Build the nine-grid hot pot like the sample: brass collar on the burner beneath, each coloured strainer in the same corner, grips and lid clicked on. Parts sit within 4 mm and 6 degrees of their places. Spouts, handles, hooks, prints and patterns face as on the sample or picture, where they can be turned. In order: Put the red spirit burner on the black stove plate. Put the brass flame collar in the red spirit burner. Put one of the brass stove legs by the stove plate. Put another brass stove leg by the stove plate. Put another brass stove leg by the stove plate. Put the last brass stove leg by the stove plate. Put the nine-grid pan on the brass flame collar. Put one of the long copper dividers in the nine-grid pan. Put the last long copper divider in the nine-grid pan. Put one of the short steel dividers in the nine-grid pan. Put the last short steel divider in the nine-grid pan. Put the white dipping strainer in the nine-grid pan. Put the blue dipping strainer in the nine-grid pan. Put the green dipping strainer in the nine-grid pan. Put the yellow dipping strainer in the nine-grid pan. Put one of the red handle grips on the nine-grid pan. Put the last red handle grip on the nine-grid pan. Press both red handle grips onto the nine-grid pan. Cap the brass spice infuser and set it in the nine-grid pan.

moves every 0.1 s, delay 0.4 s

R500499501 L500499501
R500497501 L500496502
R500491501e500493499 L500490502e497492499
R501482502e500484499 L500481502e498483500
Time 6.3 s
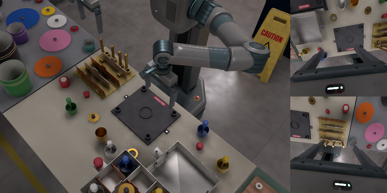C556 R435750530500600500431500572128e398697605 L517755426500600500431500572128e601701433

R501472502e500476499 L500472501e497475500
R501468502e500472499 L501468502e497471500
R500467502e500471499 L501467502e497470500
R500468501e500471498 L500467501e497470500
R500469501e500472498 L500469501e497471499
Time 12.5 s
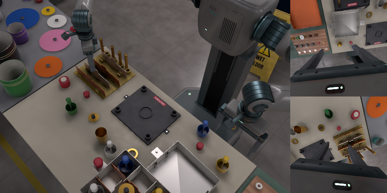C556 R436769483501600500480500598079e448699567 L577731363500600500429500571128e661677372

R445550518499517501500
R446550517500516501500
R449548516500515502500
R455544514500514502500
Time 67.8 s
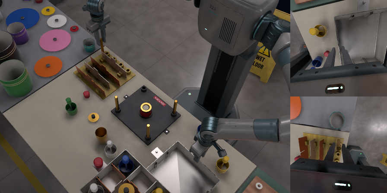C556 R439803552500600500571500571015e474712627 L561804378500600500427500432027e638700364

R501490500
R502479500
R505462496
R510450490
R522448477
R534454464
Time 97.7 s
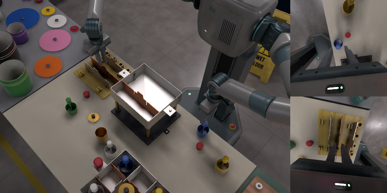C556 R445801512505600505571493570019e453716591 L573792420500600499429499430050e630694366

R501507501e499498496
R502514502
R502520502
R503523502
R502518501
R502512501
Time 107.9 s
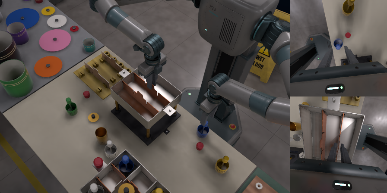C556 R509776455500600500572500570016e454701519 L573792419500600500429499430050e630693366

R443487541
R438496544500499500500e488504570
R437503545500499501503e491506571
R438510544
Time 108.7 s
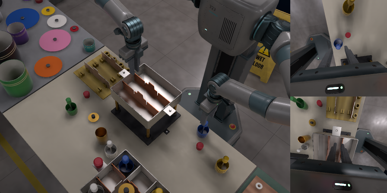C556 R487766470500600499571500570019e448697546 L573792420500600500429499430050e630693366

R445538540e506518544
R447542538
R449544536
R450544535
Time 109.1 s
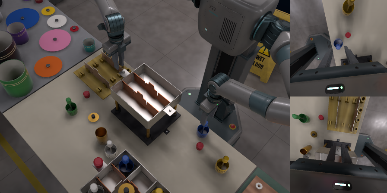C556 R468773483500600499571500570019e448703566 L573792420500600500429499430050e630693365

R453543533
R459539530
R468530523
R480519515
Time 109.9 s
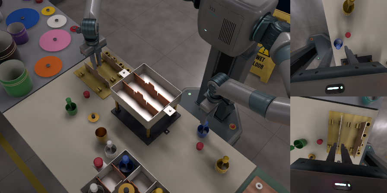C556 R438798504500600500571500570019e452714587 L573792420500600499429499430050e630694366

hold
hold
hold
hold
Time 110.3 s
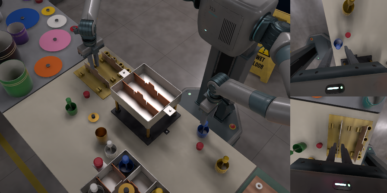C556 R435801506500600500571500570019e452715588 L573792420500600499429499430050e630694366

R502498499
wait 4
R502506500500499500500
R502514500501499499500
R502521501
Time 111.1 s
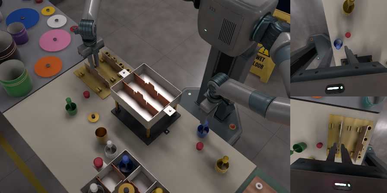C556 R435801506499600500571501570019e452715588 L573792420500600499429499430050e630694366

R502523501
R502519501500500500500
R501513501
R501506500
hold
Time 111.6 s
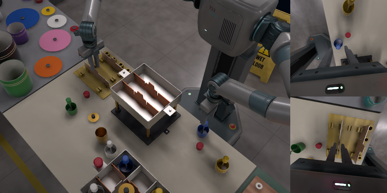C556 R435804506500600500571500571019e452716587 L573792420500600499429499430050e630694366

hold
R501500500500500500480
hold
hold
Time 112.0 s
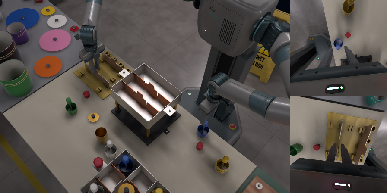C556 R435809506500600500571499571019e452718586 L573792420500600499429499430050e630694366

hold
hold
hold
hold
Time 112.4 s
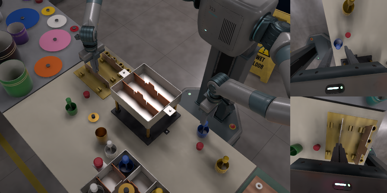C556 R435810506500600500571499571001e452718586 L573792420500600499429499430050e630694366

R501490500
R502479500
R504460498500496500500
R508445496500493500500
R513433491500490500500e499476498 Le499500500
R517428487500489501500e498474493
R521427484500490500500e497473488
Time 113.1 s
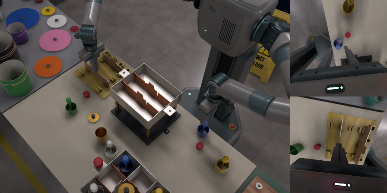C556 R435807506501600500570499571001e452718586 L573792420500600500429500430050e630694366

R523427481500490500500e497472486
R525427480500491500500
R526429480500490500500
R525438481500489500500
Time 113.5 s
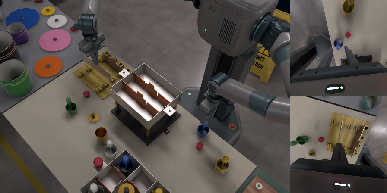C556 R438787503500600500563500577001e452711587 L573792420500600499429499430050e630693366

R524449482500487500500
R521465483500483500500
R520479484500479500500
R523488481500476500500
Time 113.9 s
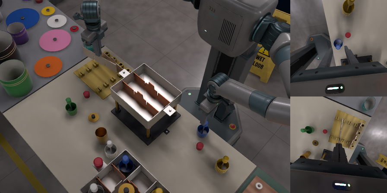C556 R445765497500600500555500583001e451703583 L573792420500600499429499430050e630694366

R529493477500474500500
R538494469500474500500e496491461
R546495462500474500500
R553494456500475500500
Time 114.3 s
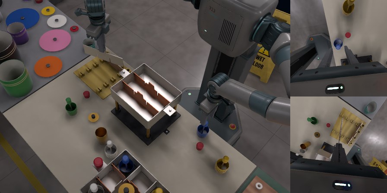C556 R452755492500600500539500592001e450698577 L573792420500600499429499430050e630694366

R557495453500476500500
R560495451500477500500e502491434
R560496451500478500500e506490431
R560496451500477500500e509491430
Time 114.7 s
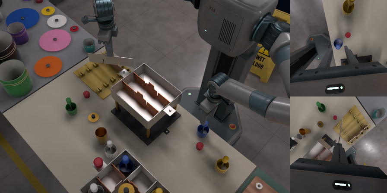C556 R463753482500600500512500599001e449696567 L573792420500600499429499430050e630694366

R558496452500476499500e512493432
R554497456499475499500e514496437
R548498461499474499500e515498444
R540499468499474500500
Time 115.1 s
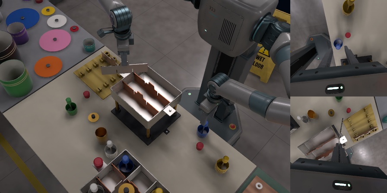C556 R481752467499600500487499599001e449692548 L573792419500600499429499430050e630693366

R533500474499474500500
R530504477500475500500
R528508478500476500500
R526512480500480500500
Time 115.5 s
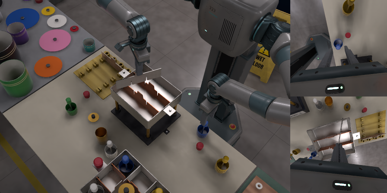C556 R497752453500600500461500592001e453690528 L573793419500600500429499430050e630694366

R522513482499485500500
R515510488499491500500
R508506494
R504502499
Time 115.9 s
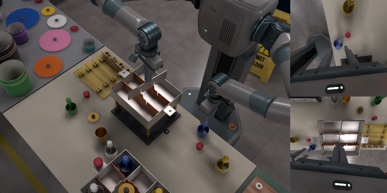C556 R506753445500600500438499579001e457691516 L573792419500600500429499430050e630694366

hold
hold
hold
hold
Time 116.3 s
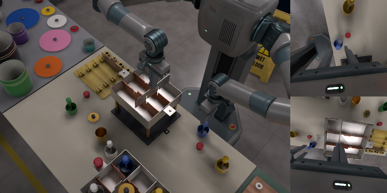C556 R511757441500600500430500572001e460694509 L573793419500600500429499430050e630694366

hold
hold
R499499503
hold
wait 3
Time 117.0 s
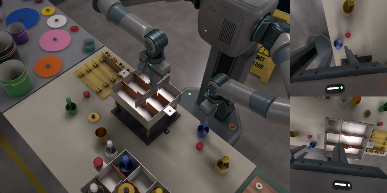C556 R511757441500600500430500572001e460694509 L573793419500600500429499430050e630694366

hold
R500501501
R500504501500499500500
R500506501
R501507502
R501507502
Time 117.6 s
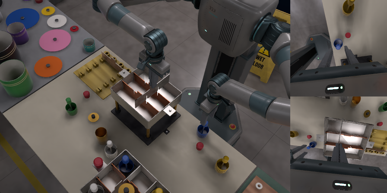C556 R510757441500600500430500572001e460694509 L573793419500600500429499430050e630694366

R501507502
R500507502
R500507501
R500507501
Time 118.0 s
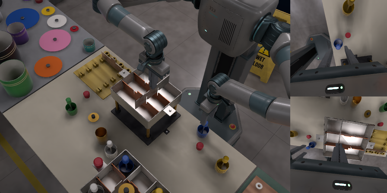C556 R510759441500600500430500571001e460695509 L573793419500600500429499430050e630694366

R500507501
R500507501
R500507502
R501507502
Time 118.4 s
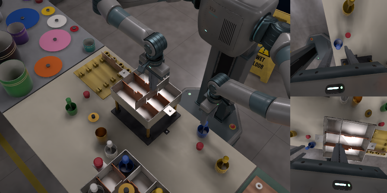C556 R510761441500600500430500571001e459697509 L573792419500600500429499430050e630694366

R501507502
R501507501
R501507501
R500506501
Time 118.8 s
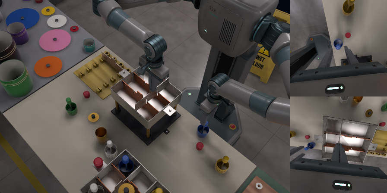C556 R510764441500600500430500571001e459698509 L573793419500600500429499430050e630694366

R500506501
R500506501
R500507502
R501507502e500504499
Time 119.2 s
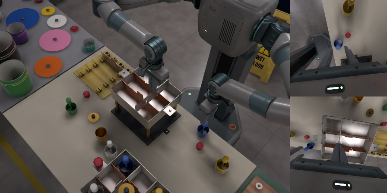C556 R510767441500600500430500571001e459700509 L573792419500600500429499430050e630694366

R501507502e500504499
R501507501e500503499
R500507501
R500507501
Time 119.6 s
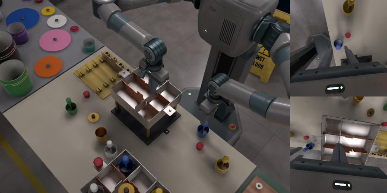C556 R510769441500600500430500571001e459701509 L573792419500600500429499430050e630694366

R500507501
R500507501
R501507501
R501507502
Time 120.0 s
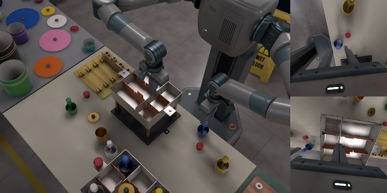C556 R510771441500600500430500571001e459702509 L573792419500600500429499430050e630693366

R501507502
R500507502
R500505501
hold
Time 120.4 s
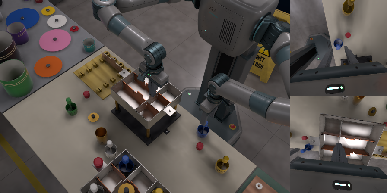C556 R510774441500600500430500571001e459704509 L573793419500600500429499430050e630693366

R500499501
hold
hold
hold
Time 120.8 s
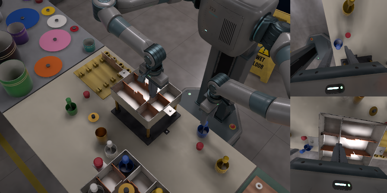C556 R510776441500600500430500571001e459705509 L573792419500600500429499430050e630693366

hold
hold
R500499501500500500515
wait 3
R501497502
R501490502
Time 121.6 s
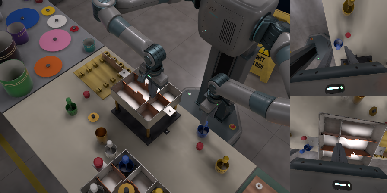C556 R510776441500600500430500571004e459705509 L573793419500600500429499430050e630693366

R500482503500501500500
R497477506500508500500
R494477512500516500500
R487481523500522500500
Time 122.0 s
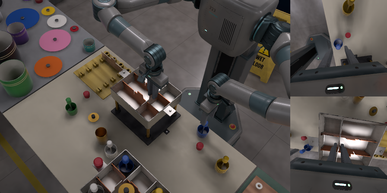C556 R510776441500600500430500571016e459705509 L573792419500600500429499430050e630693366

R479486534500525500500
R471492547500525499500
R466496555500524499504e479497564
R465500558500524500500e481499567
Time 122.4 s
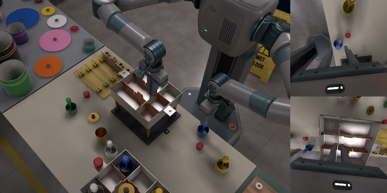C556 R510770443500600500434500575016e458702510 L573793419500600500429499430050e630693366

R466502556501525500500
R469505553501526500500
R470507550501527500500
R471510549501527500500
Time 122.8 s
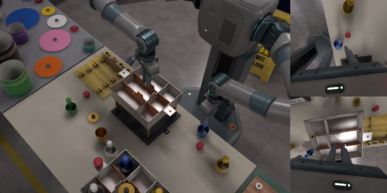C556 R502767454500600500456500590020e453700524 L573793419500600500429499430050e630693366

R470512549501527500500
R470515550500526500500
R470519551500526500500e503512562
R469523552500526500500
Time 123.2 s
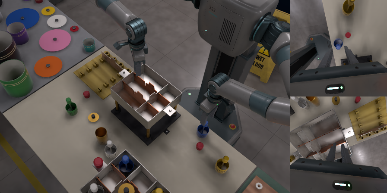C556 R492768471500600500482500598020e449701544 L573792420500600500429499430050e630693366

R468527554501526500500
R467531555501527500500
R466535556501527501500
R466538555500527501500
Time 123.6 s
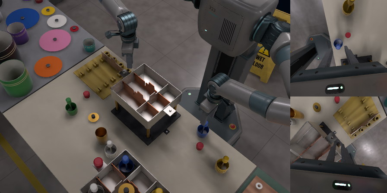C556 R482773486501600500510500599020e448704564 L573792420500600500429499430050e630694366

R467540554500526501500
R469541552500525500500e521510552
R472538548500524500500e520507543
R477531539500520501500e517505534
